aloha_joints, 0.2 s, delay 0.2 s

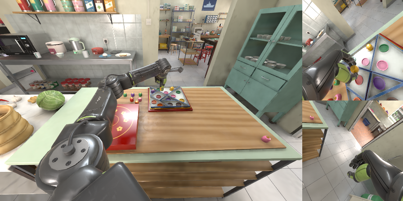R joints 103 105 -59 126 -88 97 -146, 289 -445 229, 0 0 -100, 97 -25 0, 15, tips 15 32 125, 21 62 125, 4 62 125, -12 62 122, -27 64 109. L joints 86 56 -75 73 51 -82 62, 601 477 94, 0 1 -100, -69 -72 -1, 23, tips 14 -26 124, 23 -65 125, 6 -65 126, -10 -41 60, -22 -40 54. Torso joints 314. Base. Head 46 37. Camera 81 62 476, 56 57 -60, 71 -70 0
[1.493, 0.977, -1.317, 1.271, 0.896, -1.425, 1.076, 0.24, 0.014, -0.026, 0.124, 0.023, -0.065, 0.125, 0.006, -0.065, 0.126, -0.010, -0.041, 0.060, -0.022, -0.040, 0.054, 1.794, 1.837, -1.033, 2.206, -1.541, 1.687, -2.544, 0.16, 0.015, 0.032, 0.125, 0.021, 0.062, 0.125, 0.004, 0.062, 0.125, -0.012, 0.062, 0.122, -0.027, 0.064, 0.109, 0.314, 0.000, 0.000, 0.000, 0.795, 0.649]

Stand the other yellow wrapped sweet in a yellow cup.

[1.499, 0.743, -1.309, 1.219, 0.830, -1.544, 1.224, 0.08, 0.014, -0.031, 0.123, 0.023, -0.063, 0.124, 0.006, -0.062, 0.125, -0.010, -0.041, 0.060, -0.021, -0.040, 0.055, 1.794, 1.838, -1.033, 2.206, -1.540, 1.686, -2.544, 0.15, 0.015, 0.032, 0.125, 0.021, 0.062, 0.125, 0.004, 0.061, 0.126, -0.013, 0.062, 0.122, -0.027, 0.064, 0.110, 0.314, 0.000, 0.000, 0.000, 0.796, 0.649]
